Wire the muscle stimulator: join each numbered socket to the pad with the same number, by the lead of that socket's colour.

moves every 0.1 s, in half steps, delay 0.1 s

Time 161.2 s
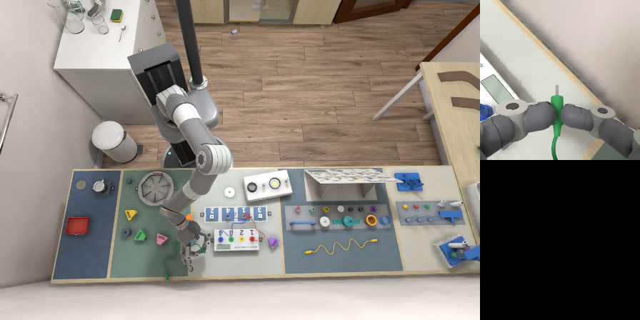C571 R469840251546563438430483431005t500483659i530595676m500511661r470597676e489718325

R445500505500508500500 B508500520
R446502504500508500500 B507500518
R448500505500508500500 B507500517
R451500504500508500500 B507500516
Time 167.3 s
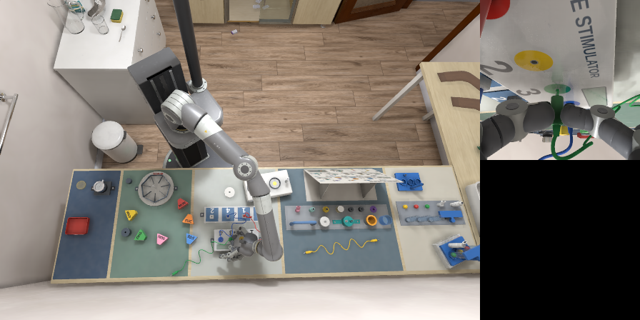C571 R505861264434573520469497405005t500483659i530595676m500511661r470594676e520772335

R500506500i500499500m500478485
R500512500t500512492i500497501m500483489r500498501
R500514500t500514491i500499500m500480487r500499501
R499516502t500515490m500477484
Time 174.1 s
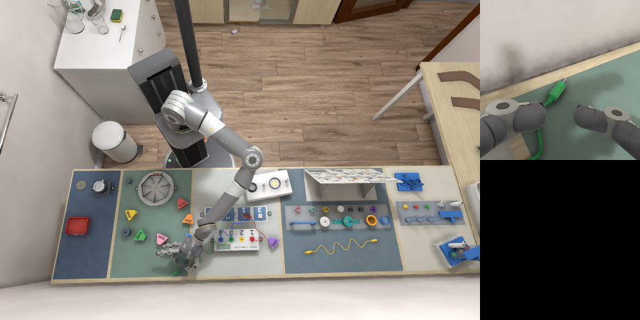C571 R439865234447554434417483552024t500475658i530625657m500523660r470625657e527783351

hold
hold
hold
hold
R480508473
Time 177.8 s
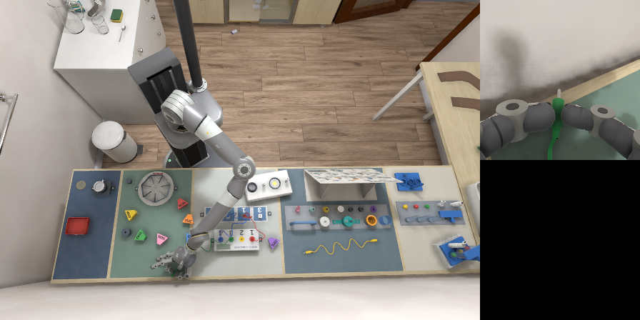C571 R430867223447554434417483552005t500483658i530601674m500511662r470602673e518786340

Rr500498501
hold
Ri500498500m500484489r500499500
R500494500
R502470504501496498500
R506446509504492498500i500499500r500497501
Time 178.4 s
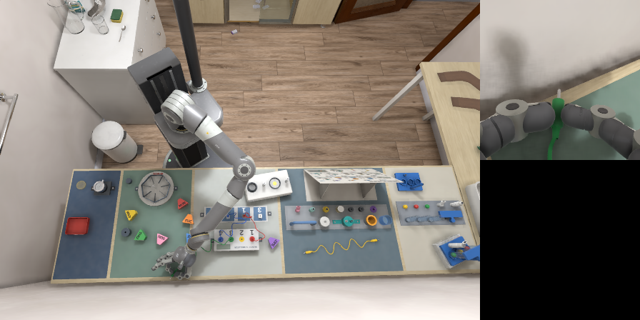C571 R430866223448554434416483552005t500483658i530595676m500511661r470598675e519786341

R515426520510484497500
R524416532514478498500e531496543
R531414539516474499500t500510495m500482488e531484539
R536418540517470500500t500512494m500480486e530472531
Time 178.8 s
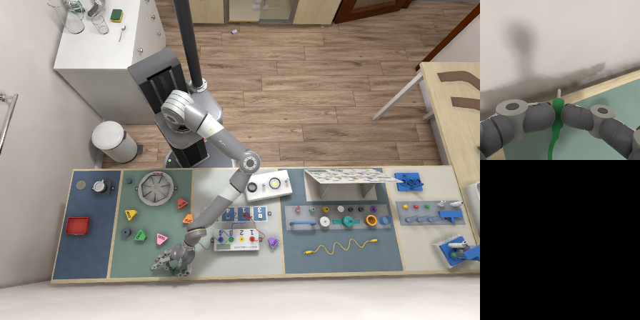C571 R434850228457560432410481539005t500483658i530594676m500511661r470596676e526785350

R537424538519470504500t500513492m500477483r500499500e526464523
R538428536520470507500t500515491m500475481
R539432535520470507500t500517489m500472478
R541436531520470509500t500518488m500470476
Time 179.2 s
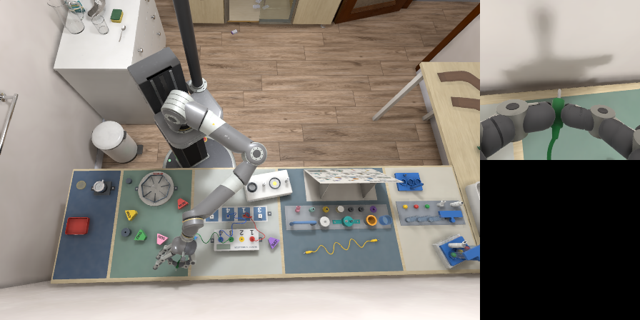C571 R443833237471568432405474515005t500483658i530594676m500511661r470594676e531776355

R541438529519468511500
R545440527519468511500
R546442525518470513500
R548446526517470514500
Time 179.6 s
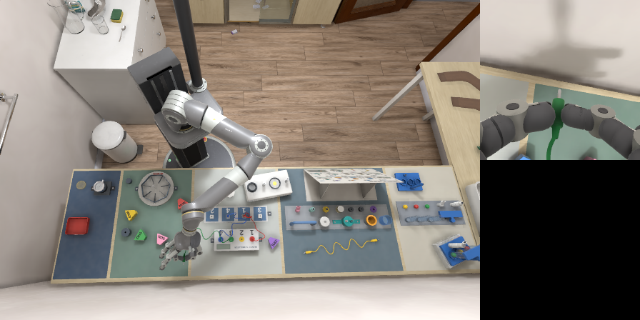C571 R453820243480575436407465488005t500483658i530594676m500511661r470594676e536763359

R550448526517468514500e512444521
R550450526517468514500
R553452525516468516500
R556454525516468516500
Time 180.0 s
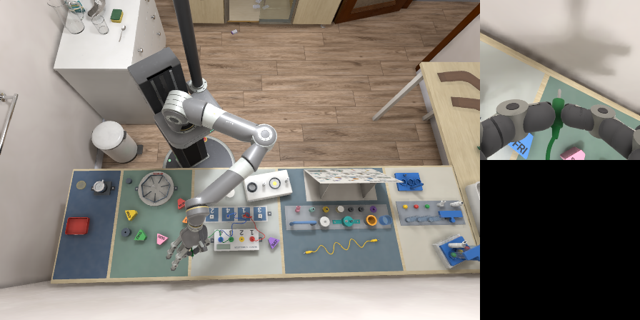C571 R464809249486580441417458463005t500483658i530594676m500511661r470594676e539751365

R559458527514468515500e511452540
R561462528514468515500e508456540
R561466531514468515500e507460542
R561470531514468515500
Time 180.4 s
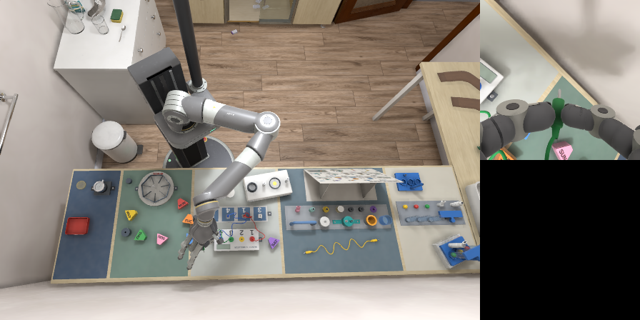C571 R477800256490584447434454440005t500483658i530594676m500511661r470594676e541742374

R564476530514468515500
R566480532514468515500
R566484532514468515500
R566490532515468513500e501474537
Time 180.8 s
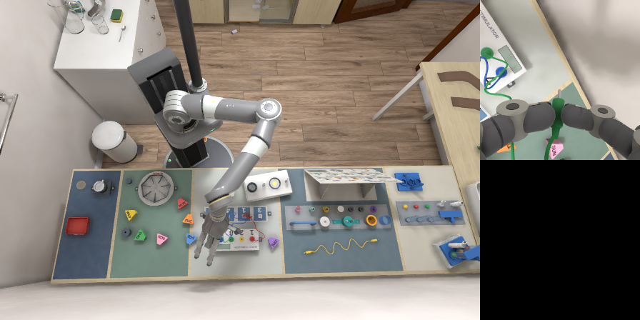C571 R491795263492588453457455422005t500483658i530594676m500511661r470594676e542733384

R566496532515468513500e500482534
R566502532514468515500t500517490i500500501m500472478r500499501
R565506533514468515500t500515491i500499501m500474480
R563510532516470516500t500513492m500477482
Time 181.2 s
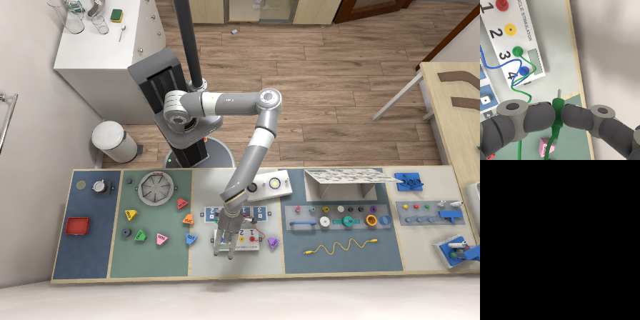C571 R507795271493592462486461409005t500483659i530594676m500511661r470594676e541730392

R560516532515470518500t500510494i500498501m500481486r500498501
R560522532513470516500t500509495m500482487e502506526
R559524534512470518500t500508495m500483488r500499500
R556528532513470519500i500501500r500501500
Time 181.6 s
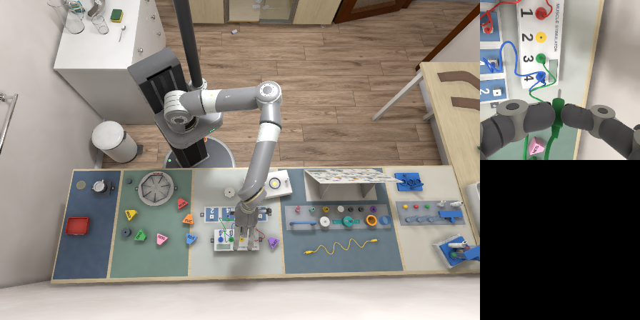C571 R519798278489594468509469405005t500483659i530593677m500511661r470593677e542730398

R553534532513470519500i500501499
R550540533511470520500e504522525
R547546533508470520500e506534526
R546550532508470520500t500510495i500501500m500482487r500500499
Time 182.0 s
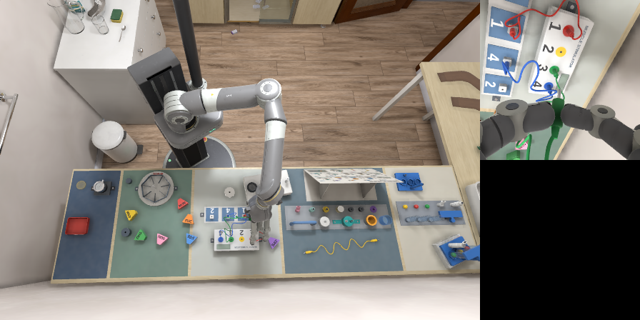C571 R530806285481594473535481408005t500483659i530593677m500511661r470594677e542735403

R541556529507470522500t500509496i500501500m500484489
R537562528505470521500t500510495m500482487r500501499
R533568526502470521500t500509495m500483488r500501500e503554527
R530572523501470520500m500482488e501558530
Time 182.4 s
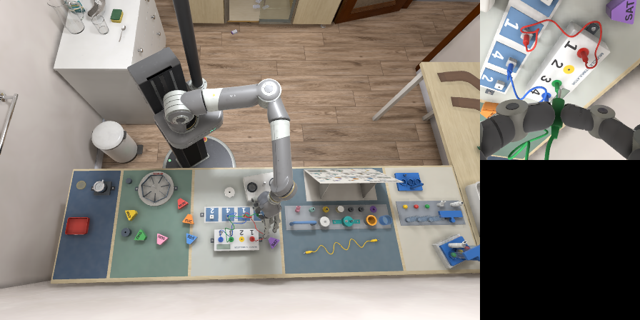C571 R539819292472592472557492418005t500483659i530594676m500511661r470594676e543744409

R525582520499470519500m500483488e499564529
R520586517497470518500m500482487e495570531
R514590515494472515500t500511494m500479485
R511590512494474513500t500513493m500477483
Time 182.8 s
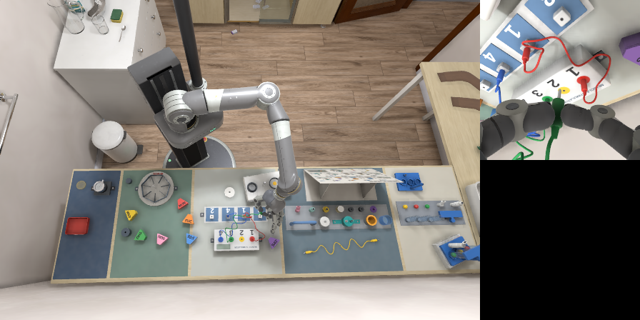C571 R544837295466586463575501433005t500483659i530594676m500511661r470595676e542759415

R507578507495482507500t500515491m500474480
R505566503498488503500t500517490m500472478e492548511
R502554504t500518488m500470475
R500538503t500517490m500472478
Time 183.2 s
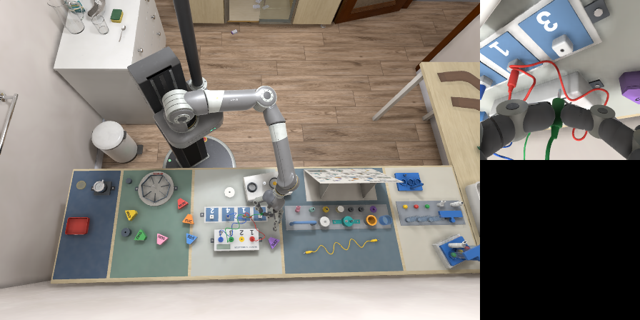C571 R546854297465583457582504443005t500483659i530594676m500511661r470594677e540770417

R500518500t500514492i500499500m500476482r500499500
Rt500511494i500497501m500480486r500496501
R500500500t500508495i500498501m500483488r500498501
Ri500500501
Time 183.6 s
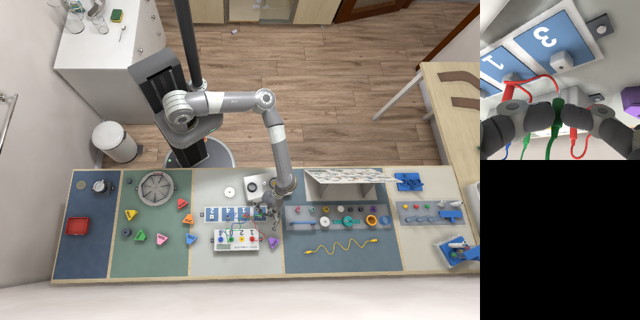C571 R546858297466583457582504443005t500483659i530593677m500511661r470592677e540771417

Ri500501500r500502499
hold
hold
hold
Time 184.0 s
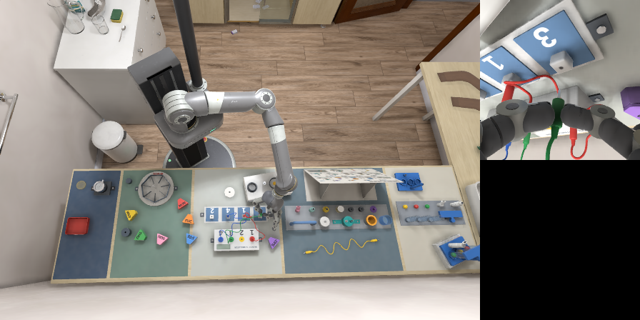C571 R546858297466583457582504443005t500483659i530593677m500511661r470593677e540771417

Ri500501499r500501500
hold
R500502500
R499514502497494500500
R499524502494488501500
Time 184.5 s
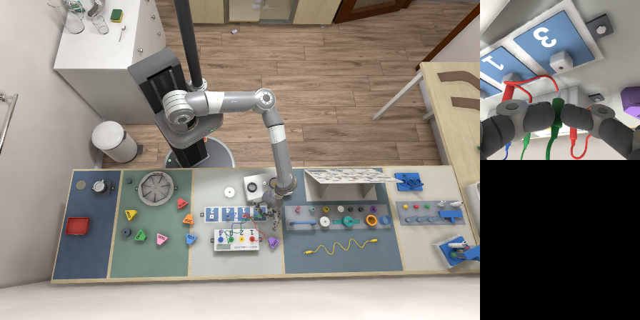C571 R546858297466583456582504444005t500483659i530594676m500511661r470595676e540771418

R499524502t500510495m500482487
R499518502t500509495m500484488
hold
hold
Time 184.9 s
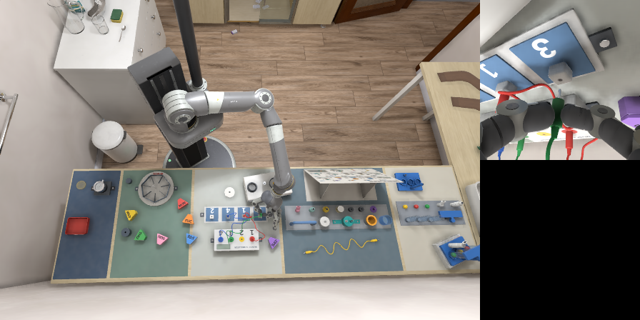C571 R546863297468582453585503447005t500483659i530594676m500511661r470595676e539774419

R500500500
hold
hold
hold
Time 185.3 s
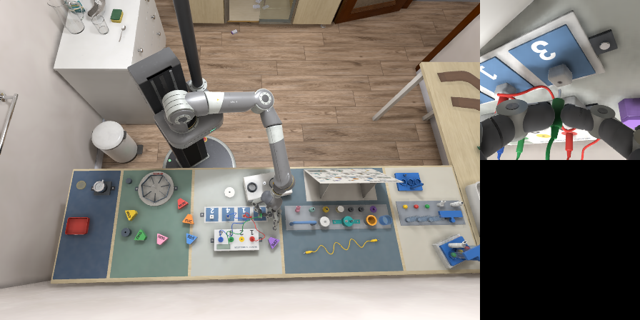C571 R546863297468582453585503447005t500483659i530594676m500511661r470595676e539774419

hold
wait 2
R498504499
R497508500
R499510502
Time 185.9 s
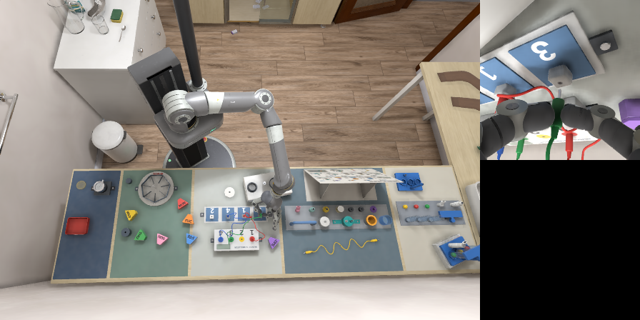C571 R545864297468582453585503447005t500483659i530594676m500511661r470595676e539775419

R500510500
R500512500
R500512500
R500506500
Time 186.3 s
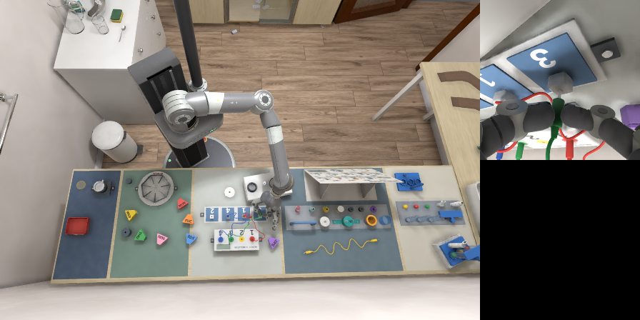C571 R546866297468582453585503447005t500483659i530594676m500511661r470595676e539776418

Rm500482488e502494497
Rt500511494i500501500m500480486
Rt500513492m500477484
Rt500515491m500475482
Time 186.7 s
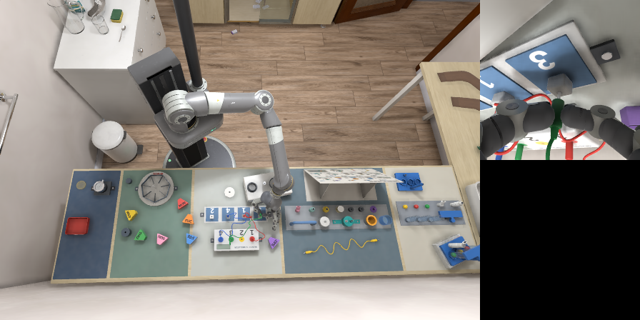C571 R546866297468582453585503447005t500483659i530595676m500511660r470595676e539775418

Rt500517489m500473479
Rt500519488m500470477
hold
hold
hold
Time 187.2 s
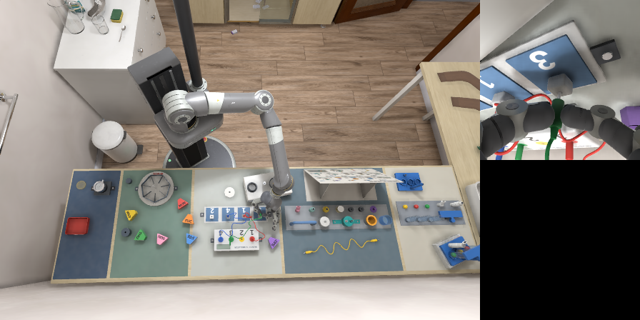C571 R546866297468582453585503447005t500483659i530595676m500511660r470595676e539775418

hold
R500508500
R500514500
R500516500
R498516499e503494492
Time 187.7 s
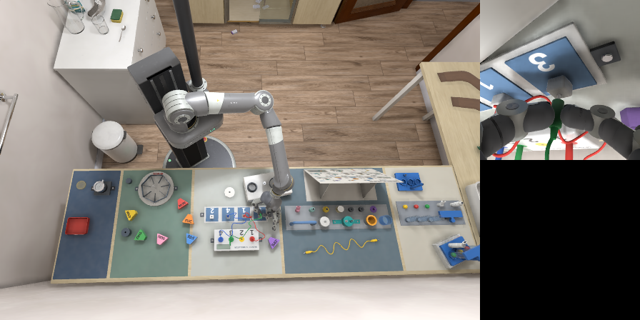C571 R546868297468582453585503447005t500483659i530595676m500511660r470595676e539776418

R499516502e506486492
R499516502e505488493
Rt500519487m500471479
hold
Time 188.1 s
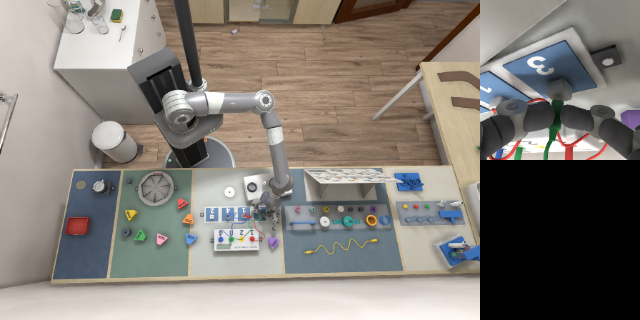C571 R546868297468582452585503448005t500482659i530595676m500510659r470595676e540773417

Rt500520486m500472480
hold
hold
hold
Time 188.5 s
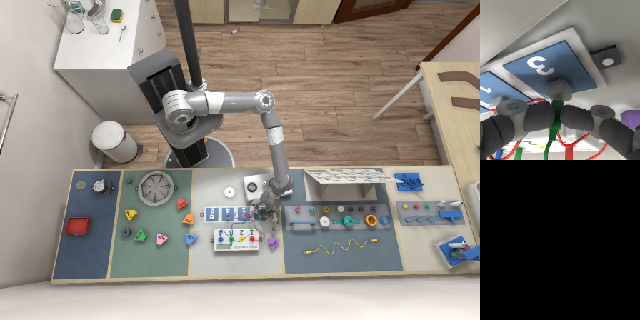C571 R546868297468582452585503448005t500482659i530595676m500510659r470595676e540773417

hold
hold
hold
hold
